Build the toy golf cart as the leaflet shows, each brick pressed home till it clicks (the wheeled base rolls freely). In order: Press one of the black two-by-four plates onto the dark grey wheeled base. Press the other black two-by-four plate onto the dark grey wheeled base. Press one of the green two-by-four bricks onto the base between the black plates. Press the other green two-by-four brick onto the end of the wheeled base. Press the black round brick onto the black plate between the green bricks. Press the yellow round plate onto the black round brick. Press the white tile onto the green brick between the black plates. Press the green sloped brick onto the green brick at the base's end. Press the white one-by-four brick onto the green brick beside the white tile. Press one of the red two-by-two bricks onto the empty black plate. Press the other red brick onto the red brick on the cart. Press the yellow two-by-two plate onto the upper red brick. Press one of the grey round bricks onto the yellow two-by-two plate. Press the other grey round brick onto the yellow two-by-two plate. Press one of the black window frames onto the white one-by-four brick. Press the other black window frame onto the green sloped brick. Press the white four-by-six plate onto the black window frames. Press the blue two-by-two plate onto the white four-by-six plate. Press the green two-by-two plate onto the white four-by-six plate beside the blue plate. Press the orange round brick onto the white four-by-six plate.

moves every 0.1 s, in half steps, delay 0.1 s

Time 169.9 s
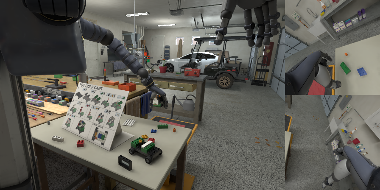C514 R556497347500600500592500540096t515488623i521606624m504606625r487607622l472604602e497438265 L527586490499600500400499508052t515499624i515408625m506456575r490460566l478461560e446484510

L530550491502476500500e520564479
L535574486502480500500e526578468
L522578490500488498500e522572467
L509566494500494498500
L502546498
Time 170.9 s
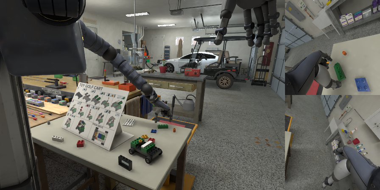C514 R555497347500600500592500540096t515488623i521606624m504606625r487607622l472604602e497438265 L534607487500600500401500490052t515499624i515408625m506456575r490460566l478461560e452506501

L500502500
L498508500
L498514500
L498520500
L500522500
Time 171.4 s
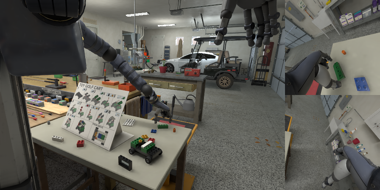C514 R555497347500600500592500540096t515488623i521606624m504606625r487607622l472604602e497438265 L534609487500600500401500490052t515499624i515408625m506456575r490460566l478461560e452507500

L500522500
L500518500
L500512500
L498508500
L498504500
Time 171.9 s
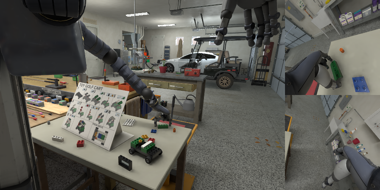C514 R556497347500600500592500540096t515488623i521606624m504606625r487607622l472604602e497438265 L534614487500600500401500490052t515499624i515408625m506456575r490460566l478461560e453511498

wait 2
Lt500495500i500505500
hold
Lt500495500i500505500
Lt500496500i500505500
Lt500496500i500505500
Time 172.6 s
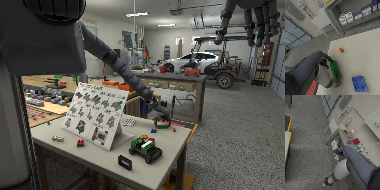C514 R556497347500600500592500540096t515488623i521606624m504606625r487607622l472604602e497438265 L534614487500600500401500490045t515494624i515413625m506456575r490460566l478461560e453512497

Lt500496500i500505500
Lt500494500i500507500m500500499r500500499l501500499
Lt501480498i502520498m500500497r500500497l501500498
Lt503466494i504533493l501500497
Lt503462492i504536491m500500497r500500497
Lt503461491i503538490m500500497r500500497l501500497
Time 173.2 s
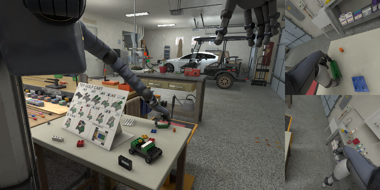C514 R556497347500600500592500540096t515488623i521606624m504606625r487607622l472604602e497438265 L534614487500600500401500490039t515491624i515418625m506456573r490460564l479461558e453512497

Lm500500497r500500497
Lm500500497r500500497l500500498
Lm500500497r500499497l500500498
hold
L500496500m500500497r500499497l500499498
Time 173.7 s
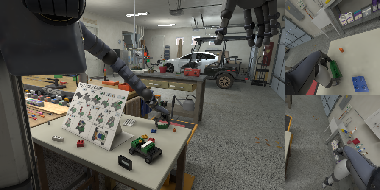C514 R556497347500600500592500540096t515488623i521606624m504606625r487607622l472604602e497438265 L534614487500600500401500490038t515490625i513418625m506456568r490460560l479461555e453512497

L500490500
L500474498t501462491m500500497r500499498
L499456496m500499498l500499499
L495430485498494500500e485456530
L491400468498486500500r500499499l500499499
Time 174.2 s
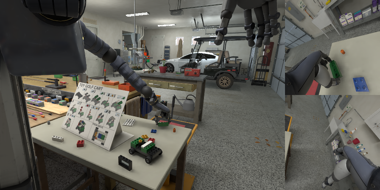C514 R556497347500600500592500540096t515488623i521606624m504606625r487607622l472604602e497438265 L534609486500600500401500490038t515490625i513418625m506456563r490458557l478460552e451508500

L485390445500480502500
L477398421500472502500
L473414402500466500500e506490501
L468430393500462500500e529504487
L465444384500460502500e546520471
